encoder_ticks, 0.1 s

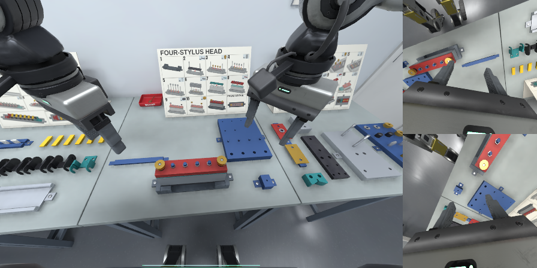R joints 144 38 -125 125 -54 72 109, 323 -142 1097, 0 0 -100, 66 75 0, 70. L joints 99 58 -73 133 112 -105 -128, 293 198 1098, 0 0 -100, 44 90 0, 70. Torso joints 438. Base. Head 0 48. Camera 119 0 1309, 67 0 -74, 0 -100 0
3682,2482,630,3470,1431,2872,3291,70,3179,2712,1223,3562,3318,857,591,70,438,0,0,2048,2048,2594

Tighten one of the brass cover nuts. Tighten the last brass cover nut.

done
